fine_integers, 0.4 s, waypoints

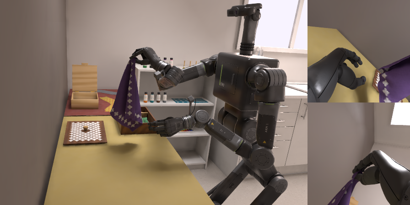R 539 -80 452, 69 -69 -24, 17 -17 97, 0, tips 15 39 125, 24 48 125, 7 49 126, -10 43 56, -22 42 51. L 457 56 170, 74 -62 -26, -64 -76 0, 34, tips 15 -23 124, 24 -71 125, 7 -71 125, -10 -40 66, -21 -39 59. Base. Camera 755 1088 587, -26 -92 -28, -96 25 7
53938,-8016,45164,17078,7074,5521,0,1484,3945,12488,2426,4849,12505,713,4891,12594,-1007,4330,5580,-2181,4160,5077,45729,5627,17031,20757,-7585,15896,3365,1474,-2252,12404,2383,-7141,12532,673,-7092,12497,-1000,-4018,6627,-2146,-3893,5943,0,0,0

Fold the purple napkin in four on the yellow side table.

53906,-7990,45182,17077,7072,5519,40,1683,6007,11671,2095,3967,12121,523,3864,11980,-1020,4357,5562,-2141,4160,5074,49836,1934,16883,21655,-6164,16669,2516,1574,-2968,12303,2282,-6726,12432,573,-6777,12396,-1000,-4018,6427,-2075,-3874,5919,-2,-4,0
